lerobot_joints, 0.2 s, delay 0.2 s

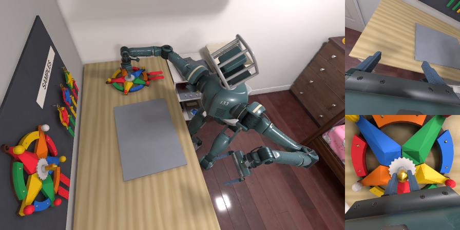R joints 74 99 -71 68 -89 94 168, 274 -704 57, 0 0 -100, 30 95 0, 27. L joints 120 93 -93 128 -76 62 -169, 413 294 213, 63 -45 -64, -49 -86 13, 110. Torso joints 256. Base. Camera 834 329 1077, -43 -40 -81, -73 68 5
{"right_j1.pos": 74.2, "right_j2.pos": 98.6, "right_j3.pos": -71.3, "right_j4.pos": 68.3, "right_j5.pos": -88.9, "right_j6.pos": 93.9, "right_j7.pos": 167.6, "right_grip.pos": 24, "left_j1.pos": 119.7, "left_j2.pos": 93.5, "left_j3.pos": -93.3, "left_j4.pos": 127.9, "left_j5.pos": -76.1, "left_j6.pos": 61.5, "left_j7.pos": -168.6, "left_grip.pos": 100, "t1.pos": 256.1, "forward.pos": 0.0, "left.pos": 0.0, "turn_left.pos": 0.0}

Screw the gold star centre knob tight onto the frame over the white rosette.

{"right_j1.pos": 77.1, "right_j2.pos": 98.6, "right_j3.pos": -73.4, "right_j4.pos": 68.8, "right_j5.pos": -90.0, "right_j6.pos": 94.4, "right_j7.pos": 140.2, "right_grip.pos": 38, "left_j1.pos": 119.8, "left_j2.pos": 93.4, "left_j3.pos": -93.3, "left_j4.pos": 127.8, "left_j5.pos": -76.1, "left_j6.pos": 61.6, "left_j7.pos": -168.6, "left_grip.pos": 100, "t1.pos": 255.7, "forward.pos": 0.0, "left.pos": 0.1, "turn_left.pos": 0.0}
